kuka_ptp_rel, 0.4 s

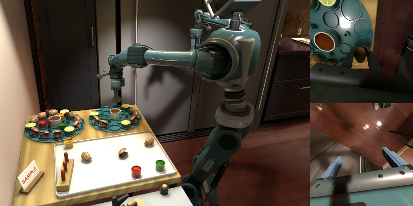R joints 42 97 -27 114 -79 101 -159, 324 -451 257, 0 0 -100, 0 100 0, 110. L joints 93 28 -113 74 -81 71 73, 551 180 68, 0 1 -100, 49 -87 -1, 35. Torso joints 453. Base. Camera -159 1307 671, 36 -83 -42, -91 -41 4

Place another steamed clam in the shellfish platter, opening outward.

R: PTP_REL {A1 -0.05, A2 -0.08, A3 -0.04, A4 -0.17, A5 -0.07, A6 -0.01, A7 -0.12}
L: PTP_REL {A1 -0.69, A2 -1.34, A3 0.00, A4 -1.92, A5 0.03, A6 -0.09, A7 -0.08}
L: GRIP(31.2)
